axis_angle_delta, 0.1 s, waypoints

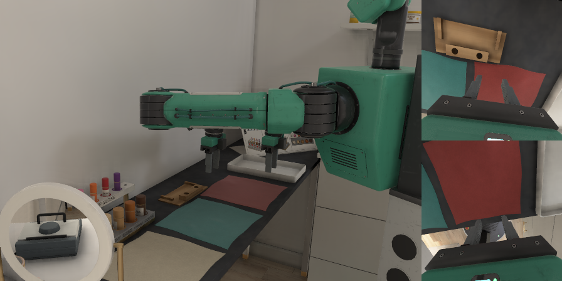R 420 47 106, 0 0 -100, 47 -88 0, 46. L 551 215 94, 1 1 -100, 48 -88 0, 46. Base. Camera -581 1009 567, 79 -55 -26, -56 -83 3

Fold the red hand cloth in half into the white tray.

right position: -0.7 1.7 -4.0; rotation: 0.15 0.00 -0.99 0.6
left position: 2.2 -3.9 -3.0; rotation: 0.41 -0.91 -0.05 3.0
